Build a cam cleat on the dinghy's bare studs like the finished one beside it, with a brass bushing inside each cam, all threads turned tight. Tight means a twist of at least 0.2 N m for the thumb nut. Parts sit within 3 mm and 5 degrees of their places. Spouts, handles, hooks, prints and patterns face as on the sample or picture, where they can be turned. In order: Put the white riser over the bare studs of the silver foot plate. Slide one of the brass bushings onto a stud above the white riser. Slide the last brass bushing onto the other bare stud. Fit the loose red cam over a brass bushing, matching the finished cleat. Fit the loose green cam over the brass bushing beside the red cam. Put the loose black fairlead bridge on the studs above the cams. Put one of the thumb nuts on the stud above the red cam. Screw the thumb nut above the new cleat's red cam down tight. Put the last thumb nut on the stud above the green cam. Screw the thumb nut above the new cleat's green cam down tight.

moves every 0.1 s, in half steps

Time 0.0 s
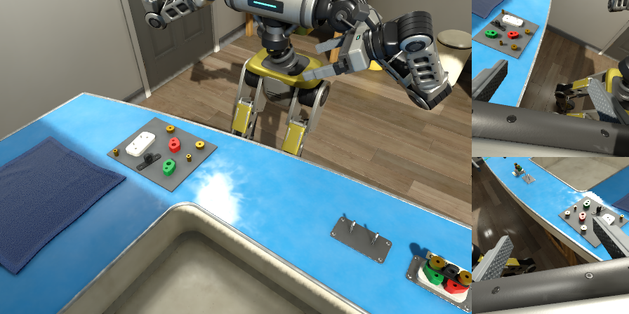C546 R453590506539544419410498456110e426633576 L544603432420549536538495592110e626630441

hold
B504500494
B515500479
B527499461
L494502496 B536498448
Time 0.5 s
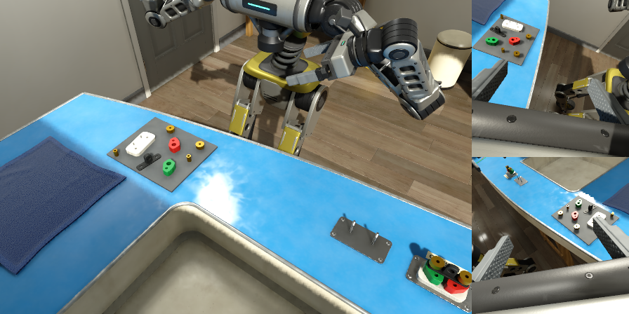C546 R448590506534544417408498461110e426633578 L536603427422548540544495590110e618630431

B538498446
R499500503 B533499453
B523499468
B509500486
R503500501 L504498502
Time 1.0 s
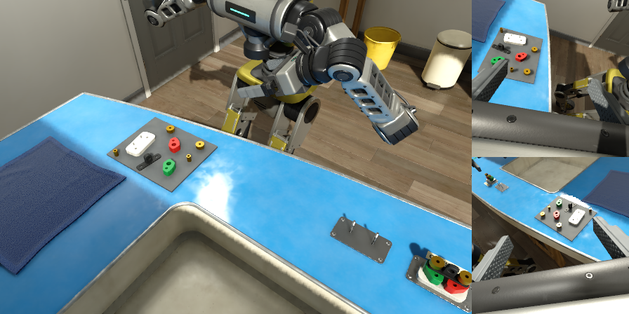C546 R437590508522544413403499475110e426633582 L511603417429549551556495582110e594630408

hold
hold
hold
hold
hold
E510500
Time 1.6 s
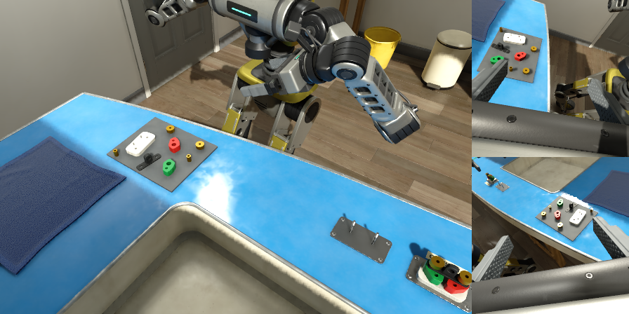C546 R438590508522544413403498475110e426633582 L513603417429549551556495583110e595630409

E535498
E564497
E583496
E582496
E558497
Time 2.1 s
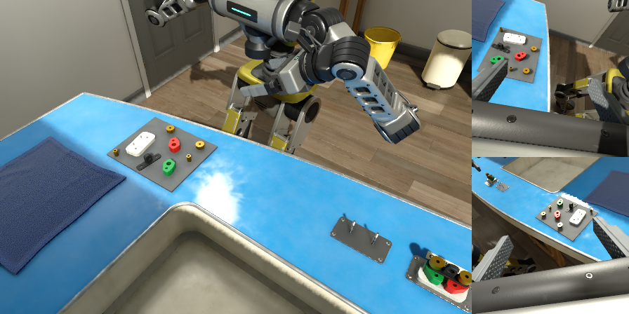C546 R438590508522544413403498475110e426633582 L513603417429549551556495583110e595630409

hold
hold
hold
hold
hold
hold
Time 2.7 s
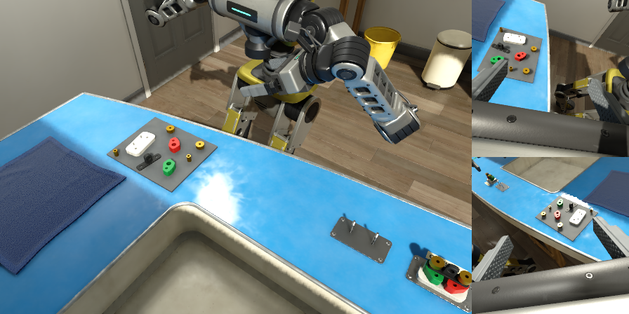C546 R438590508522544413403498475110e426633582 L513603417429549551556495583110e595630409

L480510505500500500492
L459524509
L436536517
L420544521
L412550522
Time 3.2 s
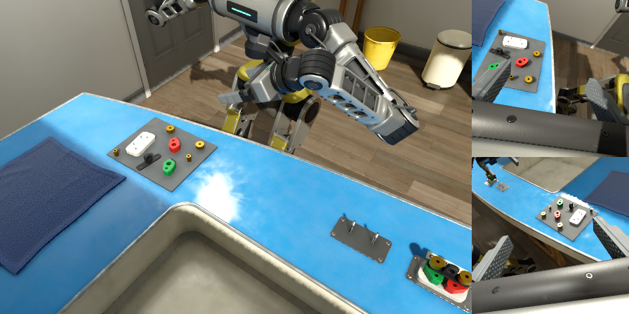C546 R438590508522544413403498475110e426633582 L497612421429549551556495582102e593629407

L408552522e450512476
L408552522e433528481
L408550522e423536486
L410552520497498494500e418532487
L414552519492498487500e409522486
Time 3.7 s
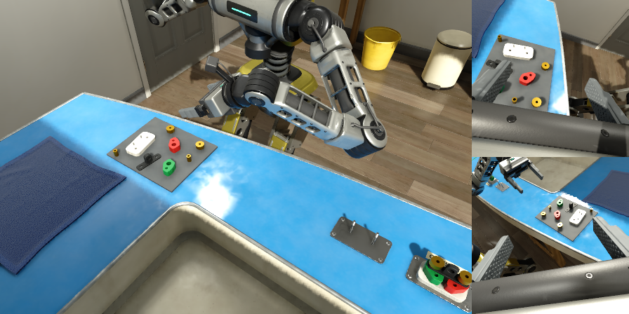C546 R438590508522544413403498475110e426633582 L473626427431552551556494583102e575635402

L418552519485496480500
L419554517480494474500
L421554514478494471500
L423554514478494469500
L425554514478494469500
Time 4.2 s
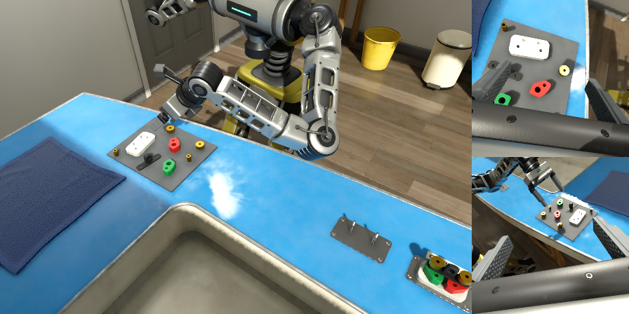C546 R438590508522544413403498475110e426633582 L452641432445575536551496586102e546634399

L427554514478494471500
L429556513478494471500
L433556513478494471500
L447546511483494476500
L463534507488494483500
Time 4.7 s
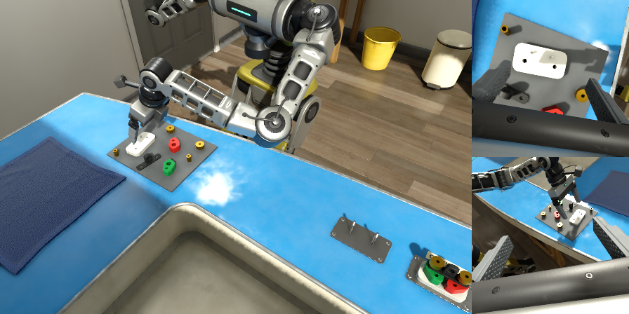C546 R437590508522544413403498475110e426633582 L435655435466592519546499589102e520629405

L482520502493498493500
hold
hold
hold
L487510494
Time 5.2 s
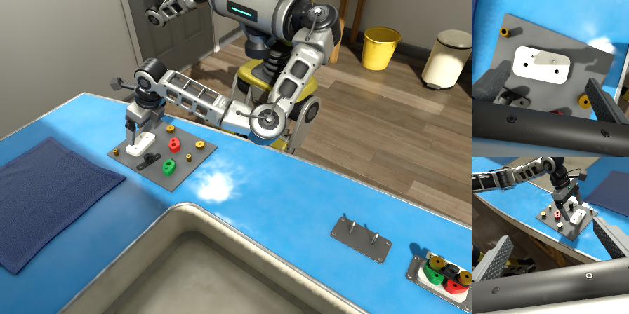C546 R438590508522544413403498475110e426634582 L433656435467593517546500589102e517628406

L476520489
L481534492
L490540497
L498538498
L500528500
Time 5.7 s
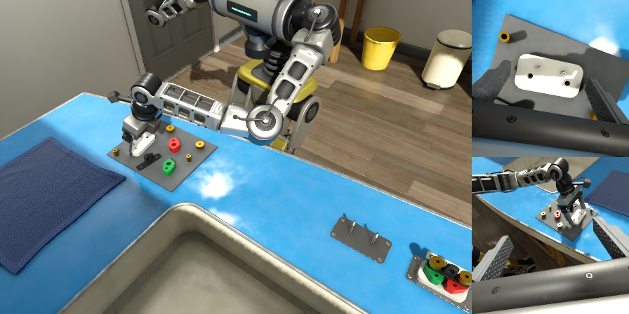C546 R438590508522544413403498475110e426634582 L429665434467593517546500589102e516630408

L500514498
L500504498
L500500500
L500500500500500500460
L500500500500500500460
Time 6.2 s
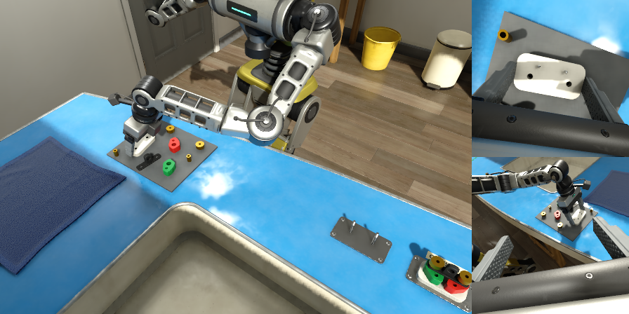C546 R438590508522544413403498475110e426634582 L430667433467593517546500589089e516631409

L500500500500500500460
L500500500500500500490
L500500500500500500490
L500500500500500500490
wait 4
L500476500500498500500
L504448499500496498500
L519426489499488496500e498476486
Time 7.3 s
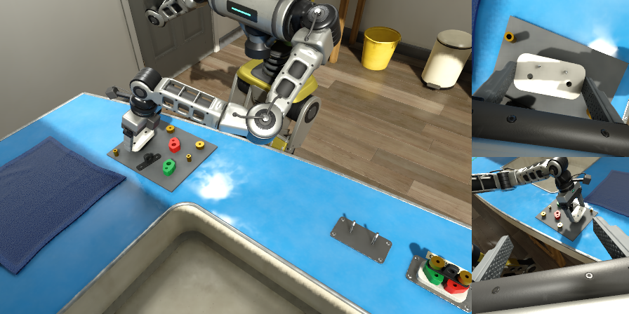C546 R438590508522544413403498475110e426634582 L430661433467593516545500589089e516629408

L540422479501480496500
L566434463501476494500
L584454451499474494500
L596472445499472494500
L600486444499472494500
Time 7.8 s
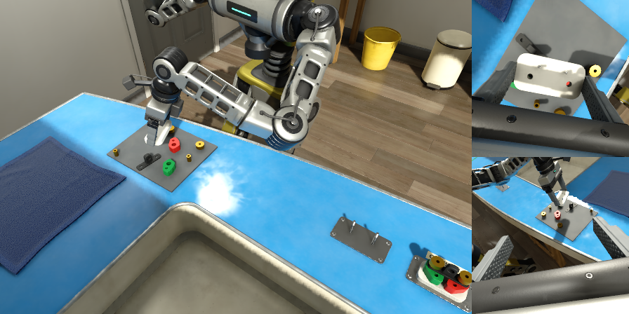C546 R438590508522544413403498475110e426633582 L448646423468594509523499597089e528625399

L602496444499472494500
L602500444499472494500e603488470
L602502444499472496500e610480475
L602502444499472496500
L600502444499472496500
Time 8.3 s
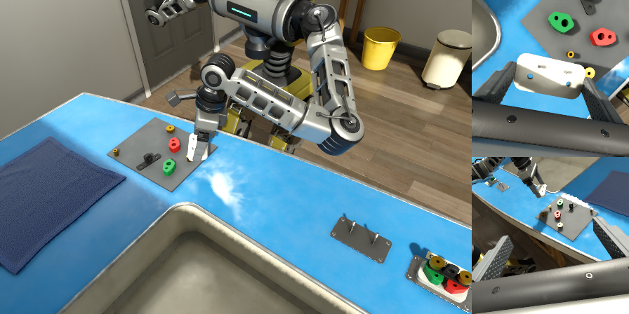C546 R438590508522544413403498475110e426634582 L478645406471596499494499600089e556622392

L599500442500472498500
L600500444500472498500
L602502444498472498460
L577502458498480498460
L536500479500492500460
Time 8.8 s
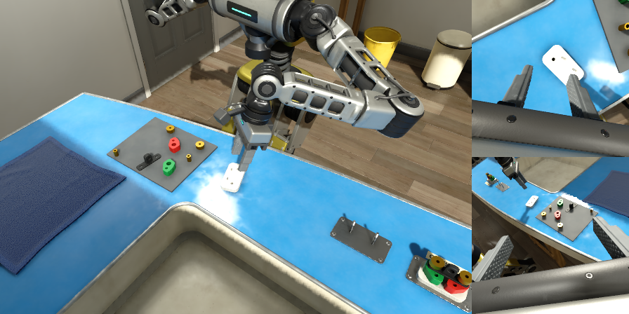C546 R438590508522544413403498475110e426633582 L502645393472596491472501596038e585613396

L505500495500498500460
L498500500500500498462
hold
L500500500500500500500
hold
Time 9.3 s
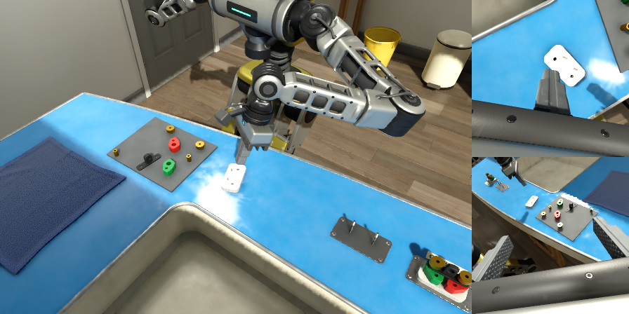C546 R438590508522544413403498475110e426633582 L502645393473596492472501596000e586613396

hold
L497510504502480498540
L493520511502458498540
L492524513500446498540
L492526515500444498517
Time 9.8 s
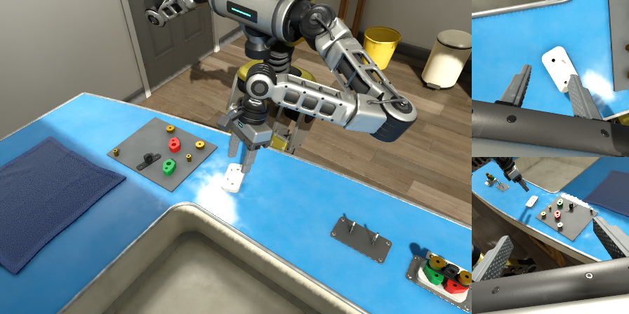C546 R438590508522544413403498475110e426633582 L500649395478596484444501583058e583616396

L492526515500444498500
L490526513500444500500
L490526513498444502500
L492526515496444503500e465520497
L492522515494448503500e467504492
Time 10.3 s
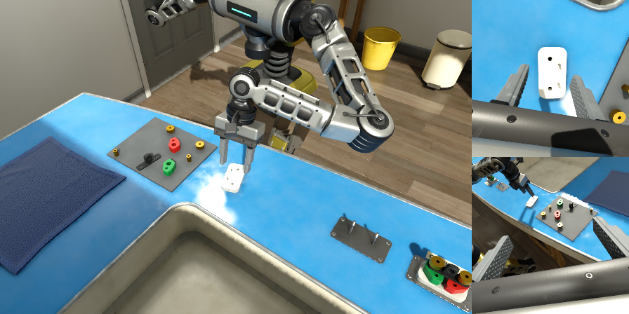C546 R438590508522544413403498475110e426633582 L498657399488596474410501544057e573623395

L493518511495454505500e473498493
L497512506497472504500e485496496
Le496496499
L500500500
hold
L500502500
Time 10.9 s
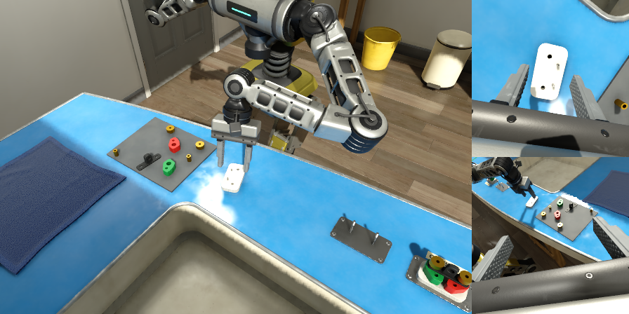C546 R438590508522544413403498475110e426633582 L497659400491595470404499528057e569622394

L500512500
L500526500
L500534500
L500534500
L502530500
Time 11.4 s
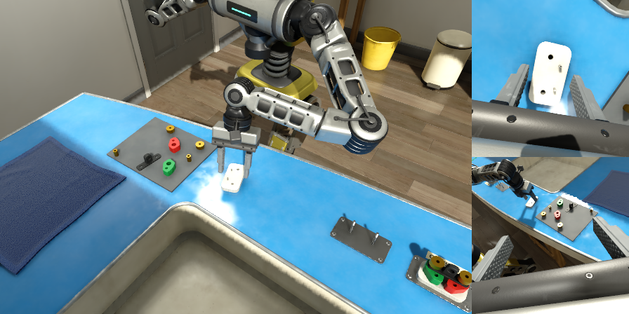C546 R438590508522544413403498475110e426633582 L497665400491595470404500528057e570625395

L500522500
hold
hold
L500500500500500500460
L500500500500500500460
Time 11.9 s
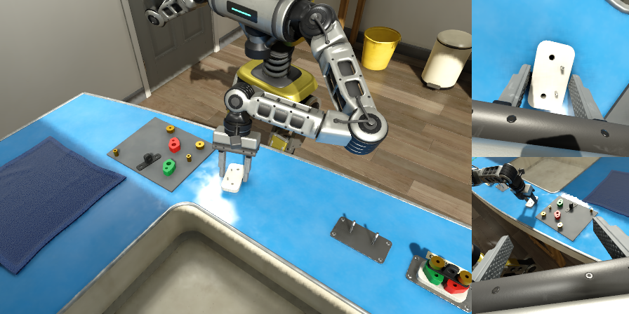C546 R438590508522544413403498475110e426633582 L497668400491595470404500528047e571625395

L500500500500500500490
L500500500500500500490
L500500500500500500490
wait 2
L500476500
L502452500502496500500
L515430492504482499500e498462484
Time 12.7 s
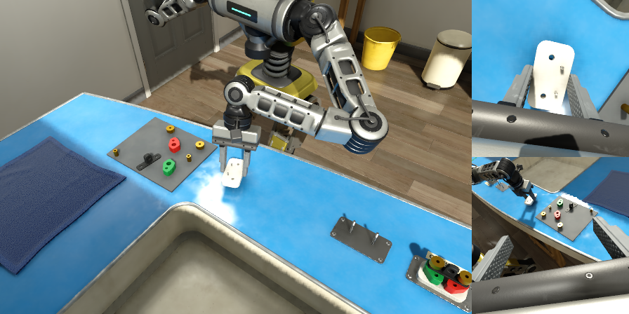C546 R438590508522544413403498475110e426633582 L498661400491595471403499526047e570624395

L530420482504470499500e510438481
L552428469504464499500e537430489
L569448457506462499500
L578466449506462499500
L582480447504462499500
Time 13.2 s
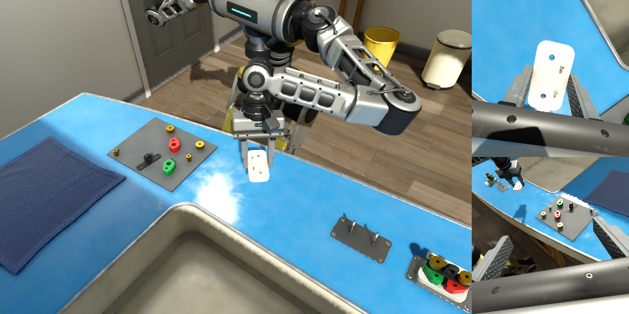C546 R438590508522544413403498475110e426633582 L515646389501597474400499491047e582609394

L586490446502462498500
L586494446500462498500
L586498446500462498500
L586500446500462498500
L584500447500462498500
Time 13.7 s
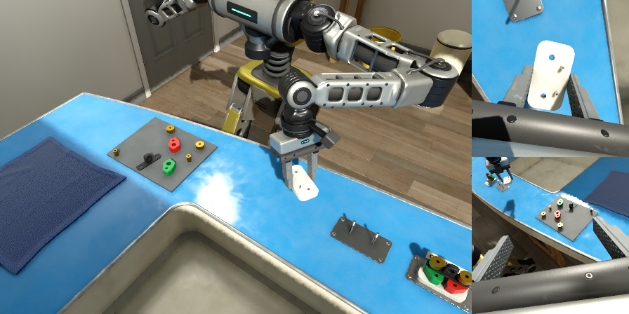C546 R438590508522544413403498475110e426633582 L538645375512597477410501457047e600599403

L583502445498462498500
L586506446498462498500
L586510446496464497500
L584516447496464497500
L578522449496464497500
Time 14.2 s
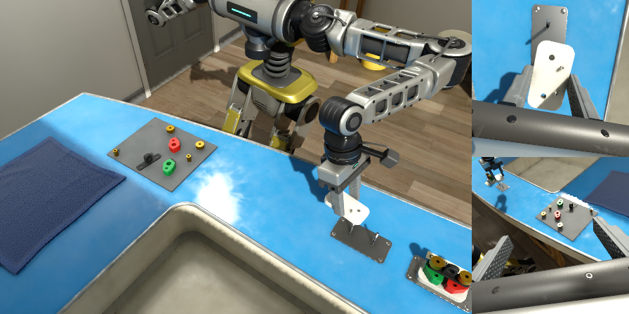C546 R438590508522544413403498475110e426633582 L561648360521596481431501428047e609592411

L561526462496470497500
L541526474496480497500
L520516487498490498500
hold
hold
hold
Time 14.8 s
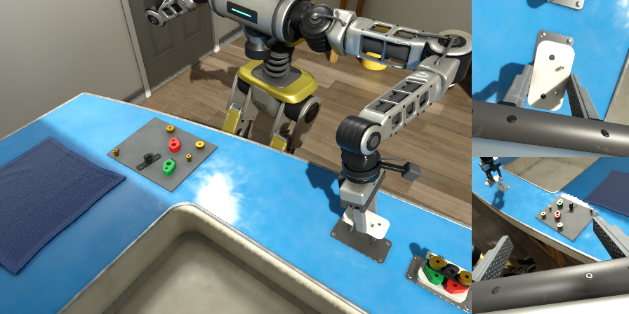C546 R438590508522544413403498475110e426633582 L569653355525595481441500420047e609591412

hold
L503508496
L505516489
L505512491
hold
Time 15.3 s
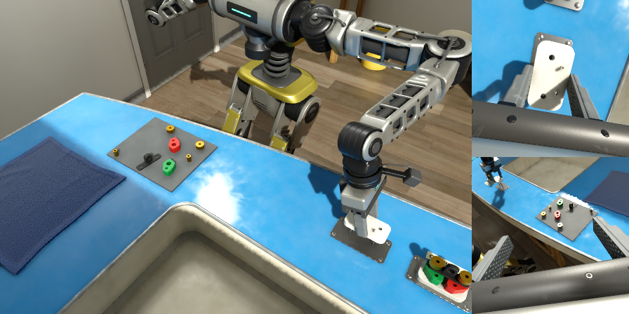C546 R438590508522544413403498475110e426633582 L569655354525595482440500420047e609592411

hold
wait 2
L498502500
L498506500
L500510500
L500510500
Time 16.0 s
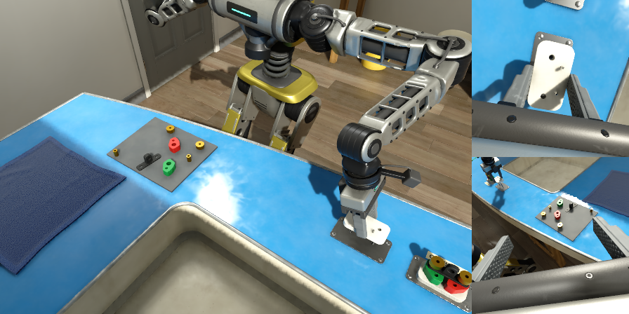C546 R438590508522544413403498475110e426633582 L569656354525595482440500420047e609592411

L500510500
L500512500
L500512500
L500512500
L500510500
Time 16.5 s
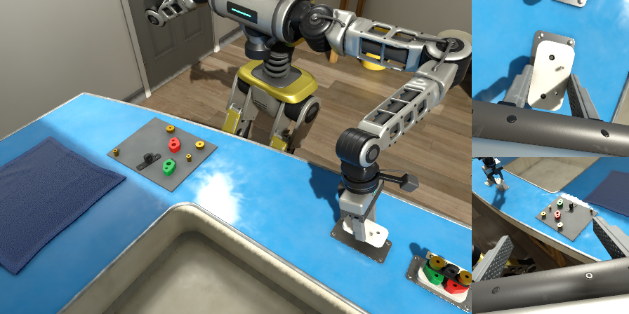C546 R438590508522544413403498475110e426633582 L569659354525595482440500420047e608592411

L500510500
L500510500
L500512500
L500512500
L500510500
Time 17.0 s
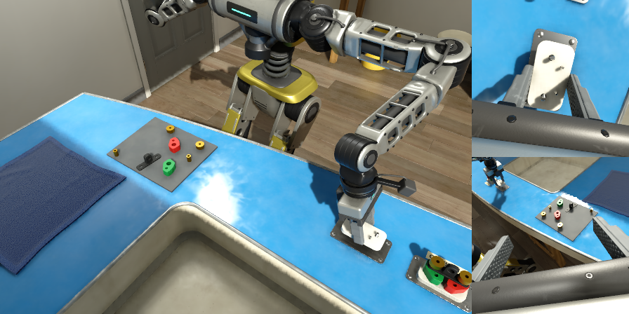C546 R438590508522544413403498475110e426633582 L569662354525595482440500420047e608593410

L500510500
L500512502
L500512502
L500510500
L500510500
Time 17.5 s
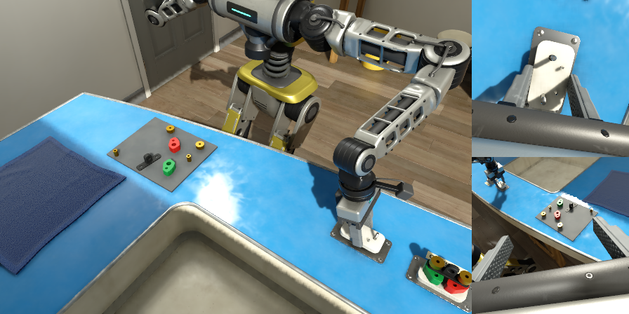C546 R438590508522544413403498475110e426633582 L569665354525595481440500420047e608593410

L500512500
L500510500
hold
hold
L500500500500500500510
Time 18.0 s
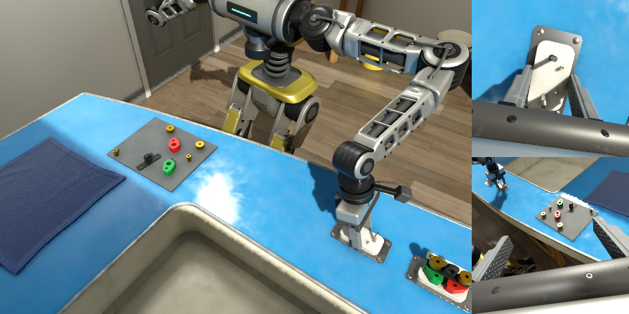C546 R438590508522544413403498475110e426633582 L569667354525595481440500420047e607594410

L500500500500500500509
hold
hold
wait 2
L500474500
L498448500500502500500
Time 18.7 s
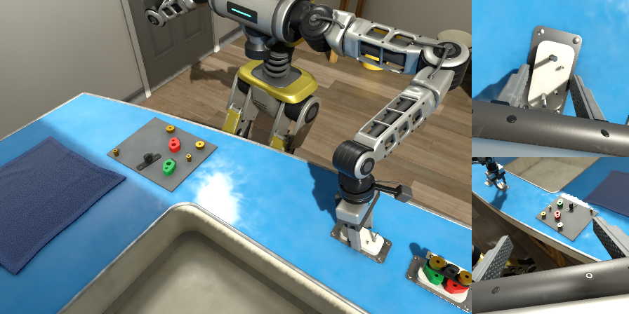C546 R438590508522544413403498475110e426633582 L569667354525595482440500420056e608593410

L494430503500506502500
L485426510501512504468
L459436524501522506500
L434454537501532510500
L419472545500536512500
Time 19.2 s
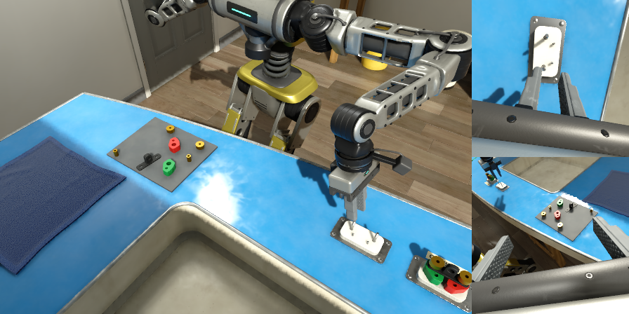C546 R438590508522544413403498475110e426633582 L561648359517596478428497431024e610590413

L414484550498536512500
L410492550498536514500
L410496550496536515500
L410500552495536511500
L408500553493536509500
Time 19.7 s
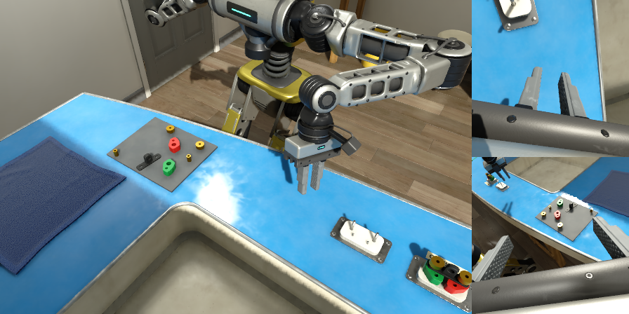C546 R438590508522544413403498475110e426633582 L537646372497596472410486459024e607593409

L408500553493538507500
L407500557493538507500
L405500559492538503500e435546454
L403500559494538499500e417552450
L403498557493538495500e397552451
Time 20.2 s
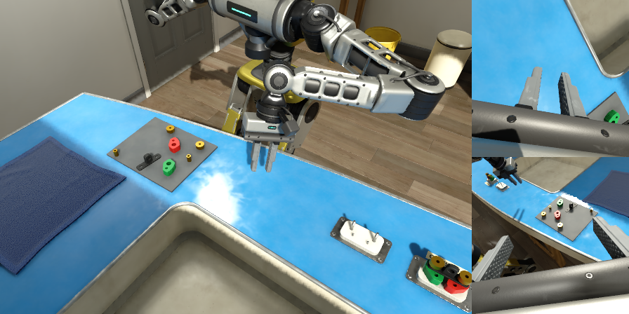C546 R438590508522544413403498475110e426633582 L511646388483594469402481495024e591606398

L405502559495536493500e384550459
L405502559495536491500e373542468
L405504561494538489500e370530479
L407510561496538488500e379502486
L409516558496536488500e384478493
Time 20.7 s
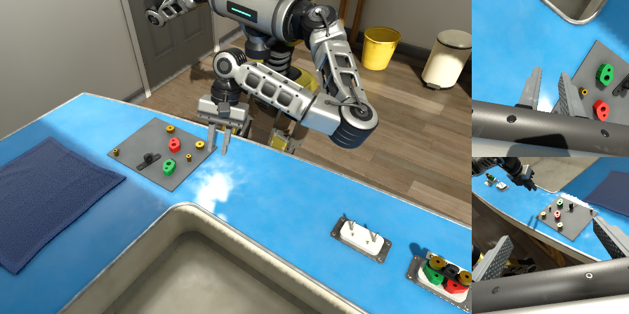C546 R438590508522544413403498475110e426633582 L488646403482594471404490526024e558614390

L413528556496536488500e395486502
L418538553497534490500
L439542538497528494500
L463538523497520496500
L485522510498512500500
